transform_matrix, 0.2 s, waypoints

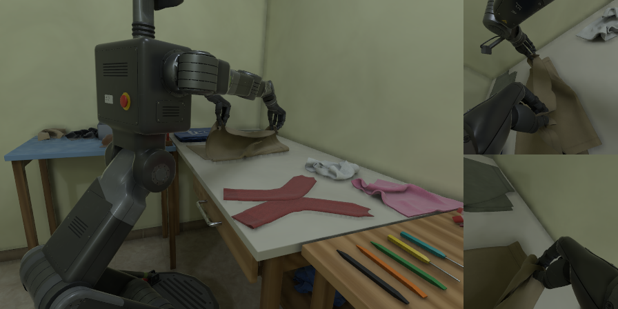R 734 -26 922, -1 -1 -100, 100 -8 -1, 1, tips 15 36 125, 20 51 126, 5 52 125, -12 47 121, -27 49 109. L 432 62 963, 0 -1 -100, -97 23 0, 2, tips 15 -36 125, 22 -52 126, 5 -53 126, -13 -48 123, -28 -49 109. Base. Camera -451 -745 1139, 74 62 -26, 65 -76 4
right matrix: 0.079 0.997 -0.008 0.734 0.997 -0.079 -0.009 -0.026 -0.010 -0.007 -1.000 0.922; gripper: 0.001; thumb: 0.015 0.036 0.125; index: 0.020 0.051 0.126; middle: 0.005 0.052 0.125; ring: -0.012 0.047 0.121; little: -0.027 0.049 0.109
left matrix: -0.225 -0.974 -0.002 0.432 -0.974 0.225 -0.005 0.062 0.006 0.001 -1.000 0.963; gripper: 0.002; thumb: 0.015 -0.036 0.125; index: 0.022 -0.052 0.126; middle: 0.005 -0.053 0.126; ring: -0.013 -0.048 0.123; little: -0.028 -0.049 0.109
base: 0.000 0.000 0.000

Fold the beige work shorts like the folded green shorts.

right matrix: 0.079 0.997 -0.008 0.735 0.997 -0.080 -0.007 -0.028 -0.008 -0.007 -1.000 0.922; gripper: 0.000; thumb: 0.019 0.071 0.108; index: 0.019 0.032 0.117; middle: 0.005 0.042 0.120
left matrix: -0.225 -0.974 -0.002 0.431 -0.974 0.225 -0.004 0.060 0.004 0.001 -1.000 0.964; gripper: 0.000; thumb: 0.019 -0.073 0.108; index: 0.019 -0.032 0.117; middle: 0.005 -0.042 0.121; ring: -0.012 -0.047 0.122
base: 0.006 0.015 0.000
